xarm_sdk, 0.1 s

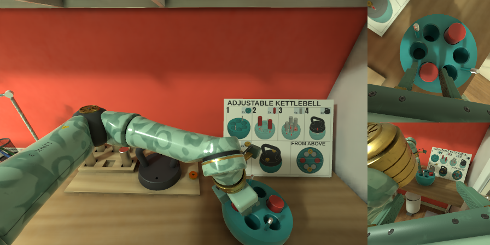R 107 -347 282, 80 57 -19, 59 -72 35, 110. L 475 -14 106, 29 -30 -91, -72 -69 0, 45. Base. Head 22 31. Camera 191 33 500, 79 32 -52, 37 -93 0
right.set_servo_cartesian([107.3, -346.6, 282.0, 118.1, -66.4, 99.3])
right.set_gripper_position(850)
left.set_servo_cartesian([475.3, -13.6, 105.6, 179.9, -24.4, -46.1])
left.set_gripper_position(348)
base.move(0.0, 0.0, 0.0)
head.move(21.8, 31.2)

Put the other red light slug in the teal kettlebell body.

right.set_servo_cartesian([107.3, -346.5, 282.1, 118.0, -66.4, 99.3])
left.set_servo_cartesian([475.5, -13.7, 105.4, 179.7, -24.4, -46.1])
